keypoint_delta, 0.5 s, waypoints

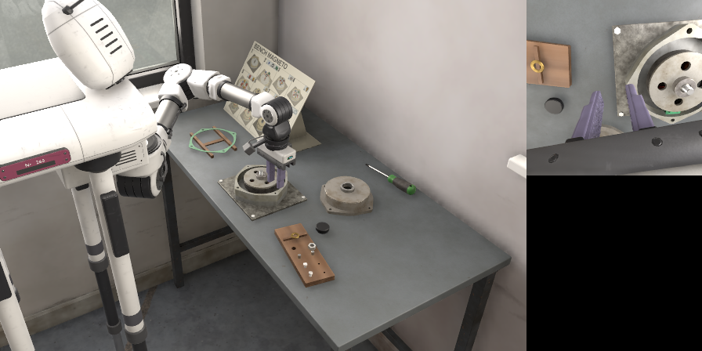R 31 946 1327, -1 100 1, -65 -1 76, 30. Base. Camera 1065, 0 57 82, 100 0 0

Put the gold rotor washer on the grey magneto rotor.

R543509393500500499501501499 B500500500
